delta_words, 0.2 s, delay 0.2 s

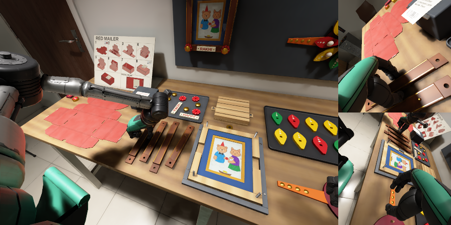R 344 360 86, 0 100 0, -77 0 64, 35, tips 15 22 124, 24 72 125, 7 72 125, -10 40 66, -21 39 60. L -140 463 380, -1 100 0, 93 1 -37, 34, tips 15 -22 124, 24 -71 125, 6 -71 125, -10 -40 66, -21 -39 59. Base. Head 30 35. Camera 481, -5 67 74, 100 7 0

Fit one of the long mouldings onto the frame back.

R right 0t500499500i500500500m500499500r500500501l500500500 L down 3 tipaway 0 close 3t500497500i500501500m500502500r500500499l500500500 B500500500 E500500
